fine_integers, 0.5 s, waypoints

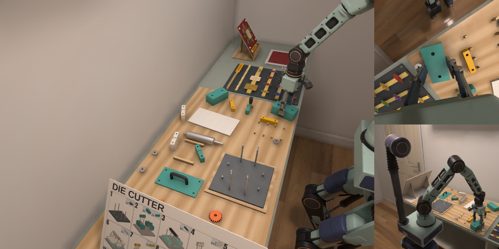R 376 -250 876, 0 -1 -100, 27 96 -1, 55. Base. Camera 337 845 1657, 35 -67 -65, -90 -43 -4
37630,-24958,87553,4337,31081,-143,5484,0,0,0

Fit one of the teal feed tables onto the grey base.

39498,-18636,96015,7655,30388,-79,4520,1,4,0
